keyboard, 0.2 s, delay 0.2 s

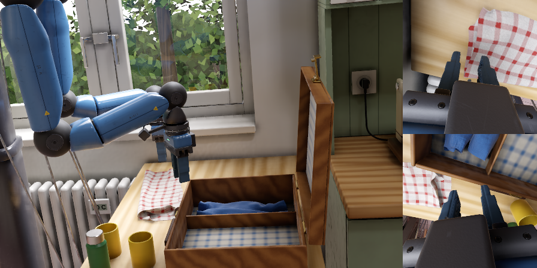R -104 507 1331, -1 100 0, 37 0 -93, 35. L -199 596 1777, 0 100 0, 3 0 -100, 30. Base. Camera 659, -3 28 96, 100 10 0

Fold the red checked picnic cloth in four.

L> d1 f9 s4 z12
